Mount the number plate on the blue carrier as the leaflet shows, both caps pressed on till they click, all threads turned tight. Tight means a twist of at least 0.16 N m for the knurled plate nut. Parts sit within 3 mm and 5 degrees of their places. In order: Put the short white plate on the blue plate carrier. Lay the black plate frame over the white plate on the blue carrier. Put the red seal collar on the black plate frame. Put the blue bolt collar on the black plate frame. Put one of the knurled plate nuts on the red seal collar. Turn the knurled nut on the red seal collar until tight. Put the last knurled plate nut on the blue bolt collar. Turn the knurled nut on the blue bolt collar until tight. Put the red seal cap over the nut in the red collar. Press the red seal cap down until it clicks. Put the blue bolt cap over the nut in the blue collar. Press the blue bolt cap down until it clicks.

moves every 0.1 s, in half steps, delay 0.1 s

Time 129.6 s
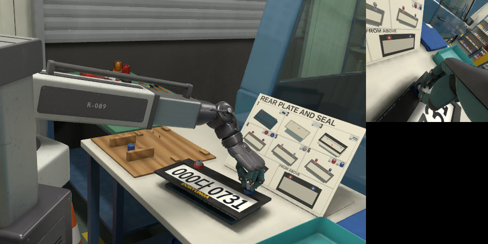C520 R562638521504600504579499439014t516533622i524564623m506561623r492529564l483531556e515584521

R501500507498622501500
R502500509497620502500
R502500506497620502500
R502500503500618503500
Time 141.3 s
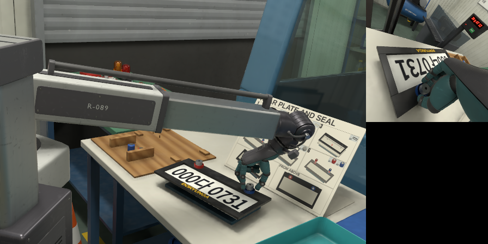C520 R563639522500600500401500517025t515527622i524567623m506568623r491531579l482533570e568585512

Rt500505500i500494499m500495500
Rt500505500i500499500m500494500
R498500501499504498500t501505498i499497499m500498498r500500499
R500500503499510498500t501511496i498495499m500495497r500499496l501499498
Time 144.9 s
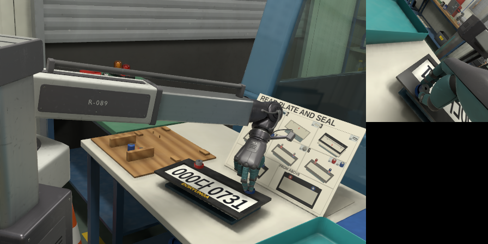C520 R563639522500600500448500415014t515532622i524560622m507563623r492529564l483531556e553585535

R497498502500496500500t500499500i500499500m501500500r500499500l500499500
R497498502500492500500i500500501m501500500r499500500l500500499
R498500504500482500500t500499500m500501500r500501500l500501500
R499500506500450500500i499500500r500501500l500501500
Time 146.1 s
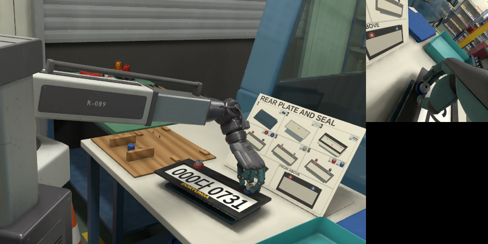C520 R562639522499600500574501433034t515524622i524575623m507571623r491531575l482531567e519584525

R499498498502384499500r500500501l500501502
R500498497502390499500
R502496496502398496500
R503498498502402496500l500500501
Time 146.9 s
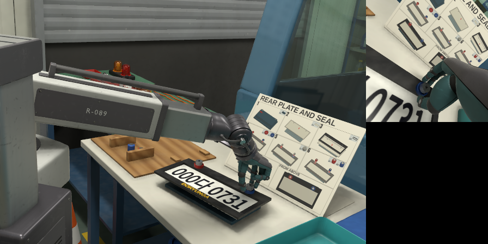C520 R562639521500600499569501572032t515524622i524571623m507571623r491531578l482532570e523584492

R504498502503384500500
R504498502503382500500
R506500501501382502500
R504500502500382500500
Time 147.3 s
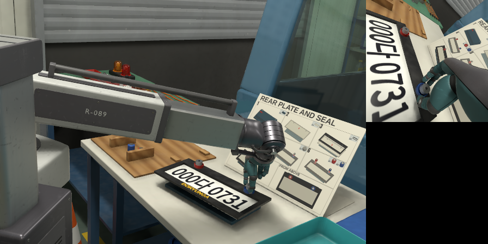C520 R563639521500600500493501600032t515524622i524571623m507571623r491531578l482532570e544585488

R502500503500384500500
R502498503500384503500
R501498504498384501500
R499498506498398501500
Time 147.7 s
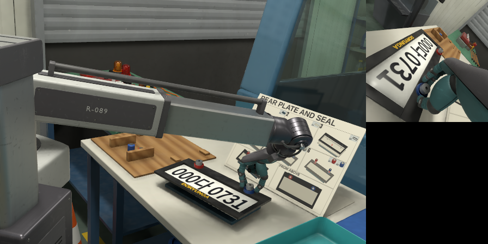C520 R563639521501600500421500561032t515524622i524571623m507571623r491531578l482532570e564585500

R498500507498440501500
R500500503498478501500
hold
hold
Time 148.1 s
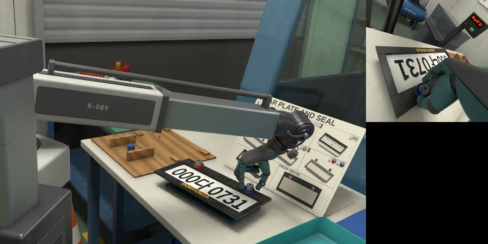C520 R563639522500600500401500517032t515524622i524571623m507571623r491531578l482532570e568585512

Rt500503500i500495500m500497500
Rt500506500i500493500m500494500
Ri500492500m500494500
R500500503500502500500t500505500i500493499m500494500
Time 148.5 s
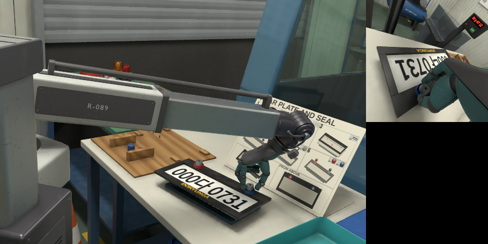C520 R563639522500600500401500517023t515528622i524566623m507566623r491531578l482532570e568585512

Rt500505500i500494499m500494500
Rt500505500i500499500m500494500
R498498501500506500500t500503499i499498500m499497499
R500500503500518500500t501509496i498495499m499495497r500499497l501500498
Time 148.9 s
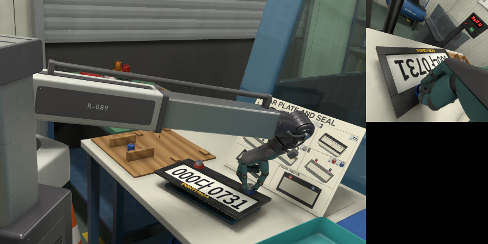C520 R563639522500600500402500518017t515531623i524563623m507562624r491531578l482532570e568585512

R501500502500548500500t502514494i498492498m499493496r500499496l502499496
R502500499500580500500t502511496i499494499m500494497r500499496
R502498499500602500500r500499496l502499496
R500498497500612500500t503512496i499492498m500492497r500499496l501499496
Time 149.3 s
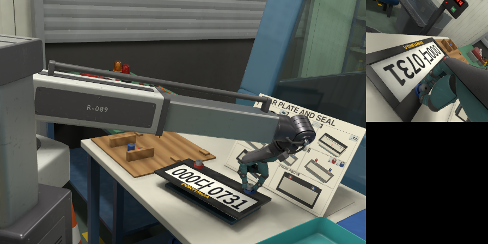C520 R563639522500600500413500549015t514532622i524562623m506563623r492531575l483531567e566585504

R499498498500616500500t503513496m499491496r500499496l501499496
R497498500499618498500i498491498m499490496r500499496l501499496
R496498498500618497500r500499496l501500497
R496498498500616497500t504513495r500499496l501500497
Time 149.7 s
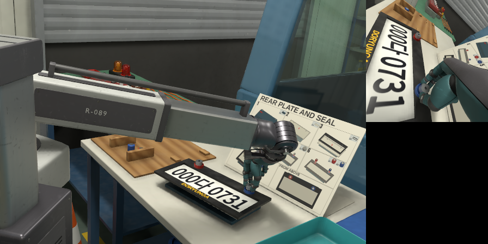C520 R563639522499600499488501599015t514533622i524562623m506563623r492529570l484530561e550585490

R494498499499616498500r500499496
R494498499499614498500
R496498501499608498500r500500496l500501499
R496498501499602498500
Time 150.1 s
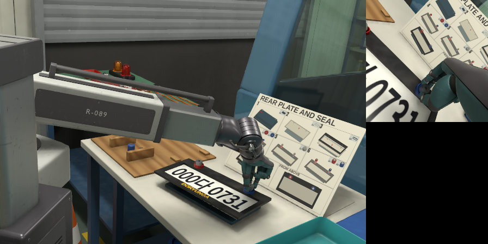C520 R563639522499600500566501575015t514533621i524562623m506564623r492528567l484530558e527584490

R494498502499598498500
R495498504499596498500
R495500504497598500500
R495500504497606500500
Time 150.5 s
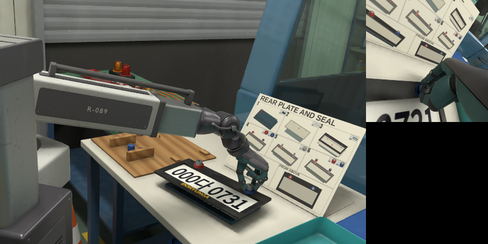C520 R563639522499600501599501514015t514533621i524563623m506563623r492528565l483531557e515584501

R497500505496612501500
R497500505496616501500
R498500507497616500500
R498498507498616501500
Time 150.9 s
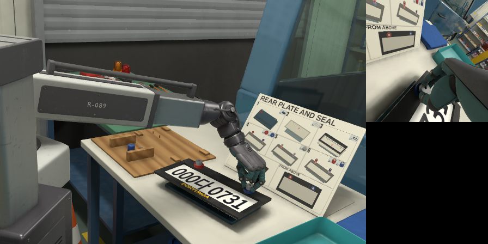C520 R563639522500600501578500437015t515533621i524563623m506563623r492528565l483531557e517584520

R499498506500616503500
R501500507498616504500
R502500506498616504500
R501498504500618503500
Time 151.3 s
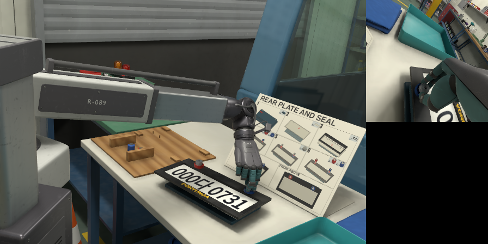C520 R563639522501600501505501400015t514533621i524562623m506563623r492528565l483531557e534585535

R500498503500604503500
R500498503500560503500
R500498503
hold
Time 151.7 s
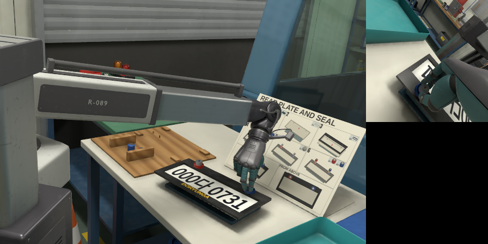C520 R563639522501600500449500414015t515532621i524562623m506562623r492528565l483531557e552585536

hold
Rt502509498i499494499m500494498
R500498503500498500500t500502500i500499500m500499500r500500499l501500500
R500498503500492500500t500499500i500501500m500501500r500500499l501500500
R500498503500482500500r499500500l500500501
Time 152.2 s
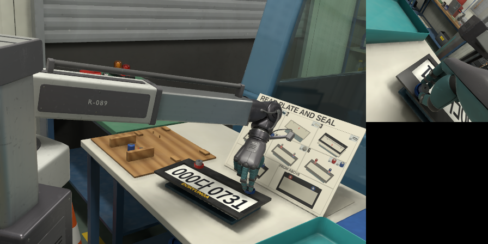C520 R563639522500600500450500414016t514531622i524563623m506562623r492528565l484531557e553585535

R498500504500452500500t500499499i500501500m500501499r499500500l500500501
R498500507500420500500m500502500r500500499
R497500505499398498500t500496500i500503500m500504500r501500500
R497500502500388497500t500494500i500509500m500507500r500500503l500500505
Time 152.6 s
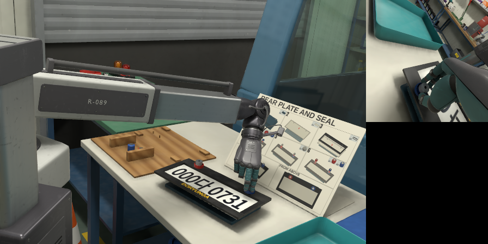C520 R563639523499600501489500401020t514530621i524566623m505565623r492528566l483531557e544585537

R496498501500384497500i499510500m501506500r499501506
R497498500500382497500i499507499r499501506l499501509
R497500500500382497500i500499499m500501500l499501506
R497500500500384497500t501500501i500496500r500501503
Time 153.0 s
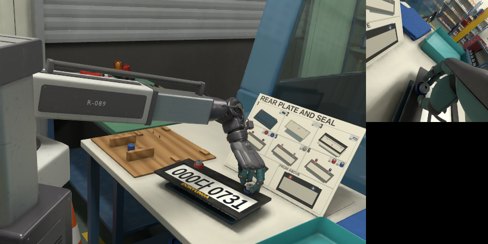C520 R563639523499600500559501419033t514525621i523575623m506571623r492529572l483531563e523584529

R496498498502384499500r500501503l500501502
R498498497502384499500i500498500r500501503l500501502
R500498497503392498500r500501503l500501502
R502498499503400498500r500501502l500500504
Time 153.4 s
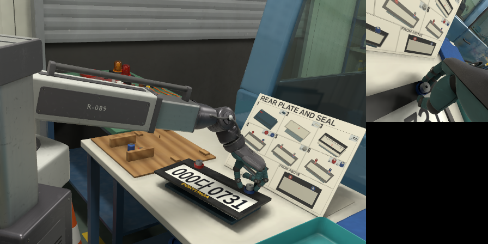C520 R562639522499600499600501501031t515524622i523571623m506571623r491530576l482532567e513584510

R502498499503404498500
R503498498502404499500
R503498498502402499500
R504500499503394500500
